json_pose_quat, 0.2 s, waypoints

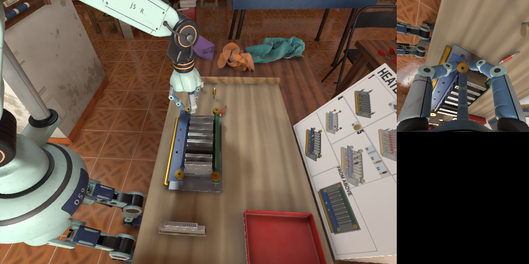R 411 247 101, 1 0 -100, 100 -5 1, 26, tips 0 -21 146, 19 10 146, -18 10 146. Base. Camera 488 -250 566, -6 63 -77, 100 5 -3
{"arm": {"position": [0.411, 0.247, 0.101], "rotation": [0.002, 0.723, 0.691, 0.002], "gripper": 0.026, "thumb": [0.000, -0.021, 0.146], "index": [0.019, 0.010, 0.146], "middle": [-0.018, 0.010, 0.146]}, "base": [0.000, 0.000, 0.000]}

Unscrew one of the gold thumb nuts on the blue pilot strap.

{"arm": {"rotation": [0.003, 0.866, 0.500, 0.001]}}
